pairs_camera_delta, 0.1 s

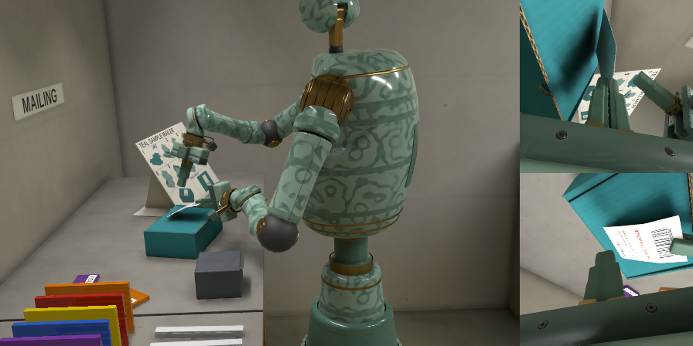R -243 30 1703, -28 96 7, 85 28 -45, 0. L -179 91 1649, -74 8 66, -22 -97 -13, 0. Base. Camera 634, -5 -96 -26

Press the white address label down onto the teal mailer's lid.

R: position x=-5 y=+17 z=-8 rotation rx=+0.1 ry=+0.0 rz=+0.0 | L: position x=+2 y=+10 z=+3 grip=-1 | base forward=+0 left=+0 turn_left=+0.0
